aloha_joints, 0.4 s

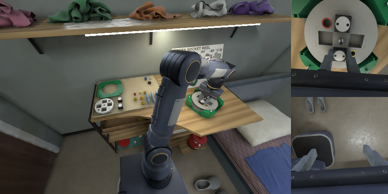R joints -12 -5 -24 109 -23 72 -5, 329 -348 842, 0 0 -100, 0 -100 0, 110. L joints -3 13 -24 89 -15 73 10, 422 398 841, 0 1 -100, 45 -89 -1, 29. Torso joints 295. Base. Head 78 47. Camera -13 78 1308, 14 67 -73, 98 -20 0
[-0.047, 0.226, -0.414, 1.548, -0.255, 1.271, 0.173, 0.26, -0.217, -0.085, -0.418, 1.909, -0.396, 1.263, -0.088, 1.00, 0.295, 0.000, 0.000, 0.000, 1.370, 0.821]

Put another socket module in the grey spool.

[-0.047, 0.227, -0.414, 1.547, -0.255, 1.273, 0.173, 0.36, -0.217, -0.085, -0.418, 1.909, -0.396, 1.263, -0.088, 1.00, 0.295, 0.000, 0.000, 0.000, 1.369, 0.821]
